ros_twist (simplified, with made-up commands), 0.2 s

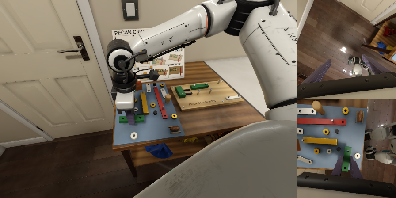R 397 -107 61, 0 0 -100, -89 45 0, 25. L 347 350 190, 0 0 -100, 33 -94 0, 128. Base. Head -29 46. Camera 140 -40 438, 61 -34 -72, -49 -87 0

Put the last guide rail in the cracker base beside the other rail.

right_twist: {linear: {x: -0.006, y: -0.151, z: 0.148}, angular: {x: -0.01, y: 0.01, z: 0.04}}
right_gripper: {position: 0.011}
left_twist: {linear: {x: 0.000, y: 0.000, z: 0.000}, angular: {x: 0.00, y: 0.00, z: 0.00}}
left_gripper: {position: 0.128}
cmd_vel: {linear: {x: 0.000, y: 0.000}, angular: {z: 0.00}}
head: {pan: 0.00, tilt: 0.00}
